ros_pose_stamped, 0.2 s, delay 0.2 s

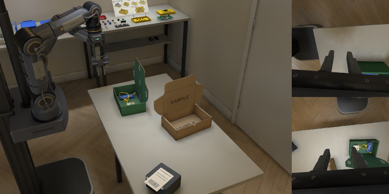R 354 -220 476, -1 1 -100, 1 100 1, 49. L 455 209 139, 0 -1 -100, 99 -14 0, 30. Base. Camera 100 -1532 1085, 30 78 -55, 93 -37 -2
right_pose: {position: {x: 0.3542, y: -0.2201, z: 0.4758}, orientation: {x: -0.005, y: -1.000, z: -0.007, w: 0.003}}
right_gripper: {position: 0.0489}
left_pose: {position: {x: 0.4551, y: 0.2094, z: 0.1390}, orientation: {x: 0.756, y: 0.654, z: -0.003, w: 0.003}}
left_gripper: {position: 0.0297}
base: {forward: 0.0000, left: 0.0000, turn_left: 0.000}

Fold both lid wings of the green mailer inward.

right_pose: {position: {x: 0.4315, y: -0.2118, z: 0.4176}, orientation: {x: 0.193, y: -0.981, z: -0.024, w: -0.004}}
right_gripper: {position: 0.0399}
left_pose: {position: {x: 0.5445, y: 0.1752, z: 0.1942}, orientation: {x: 0.745, y: 0.666, z: -0.027, w: 0.022}}
left_gripper: {position: 0.0397}
base: {forward: 0.0001, left: -0.0002, turn_left: 0.000}
